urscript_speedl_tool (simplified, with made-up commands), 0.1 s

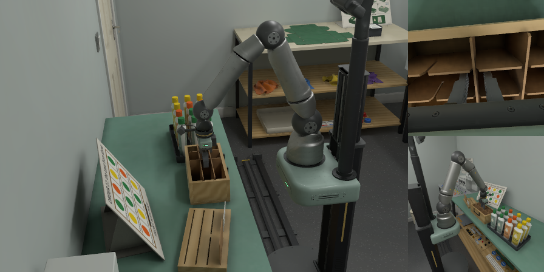R -33 935 1539, 0 100 0, -10 0 100, 24. Base. Camera 1032, -2 47 88, 100 4 0

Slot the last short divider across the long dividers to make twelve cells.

speedl(in_tool([0.003, 0.000, -0.147, 0.00, 0.00, 0.00]), a=5)
rq_move(199)
set_base([0.000, 0.000, 0.00])
